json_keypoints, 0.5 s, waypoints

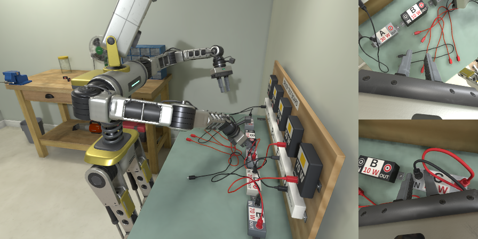R 593 134 902, 66 31 -68, 42 -91 0, 24. L 451 380 1084, 29 -33 -90, -75 -66 0, 27. Base. Camera 491 -785 1474, -22 87 -44, 97 24 -3
{"right": {"points": [513.6, 97.3, 984.5, 583.6, 154.3, 902.5, 602.2, 114.6, 902.5]}, "left": {"points": [415.6, 420.0, 1191.6, 433.3, 364.7, 1084.0, 468.3, 395.8, 1083.9]}, "base": [0.0, 0.0, 0.000]}

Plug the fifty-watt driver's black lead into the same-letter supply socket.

{"right": {"points": [469.2, 61.0, 1037.3, 538.9, 117.9, 954.5, 558.1, 75.2, 954.5]}, "left": {"points": [416.4, 342.8, 1183.1, 416.0, 279.6, 1078.4, 459.6, 296.7, 1078.4]}, "base": [0.1, 0.1, 0.000]}
